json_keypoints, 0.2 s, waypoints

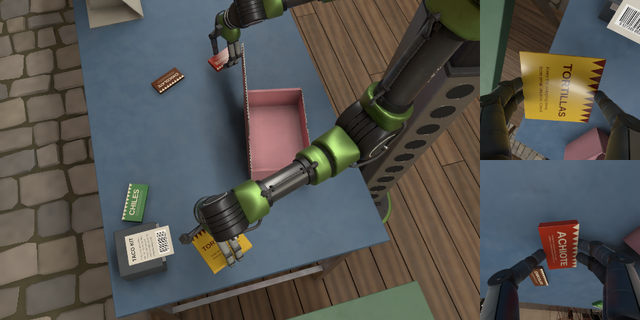R 457 -185 73, 19 15 -97, -62 78 0, 45, tips 0 -30 145, 12 32 146, -12 32 147. L 478 424 144, -9 19 -98, 54 -82 -21, 105, tips 0 61 146, 12 -61 147, -12 -61 147. Base. Camera 443 666 1105, -2 -43 -90, -100 5 0
{"right": {"points": [434.4, -203.3, 189.8, 477.3, -210.5, 73.4, 437.2, -160.0, 73.3], "thumb": [0.0, -29.6, 144.8], "index": [11.5, 32.5, 146.5], "middle": [-11.5, 31.7, 146.6]}, "left": {"points": [489.1, 400.7, 261.7, 511.5, 373.1, 131.2, 444.6, 475.0, 157.8], "thumb": [0.0, 61.0, 145.8], "index": [11.5, -60.9, 146.8], "middle": [-11.5, -60.8, 147.0]}, "base": [0.0, 0.0, 0.000]}

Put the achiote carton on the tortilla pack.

{"right": {"points": [434.0, -203.8, 189.2, 472.7, -205.1, 72.9, 441.7, -166.0, 72.9], "thumb": [0.0, -16.6, 141.1], "index": [11.5, 23.7, 145.1], "middle": [-11.5, 16.8, 143.5]}, "left": {"points": [421.7, 368.1, 324.9, 428.4, 367.6, 192.9, 365.9, 448.4, 236.0], "thumb": [0.0, 46.7, 147.9], "index": [11.5, -48.5, 148.2], "middle": [-11.5, -48.4, 148.3]}, "base": [-0.5, 0.1, 0.000]}
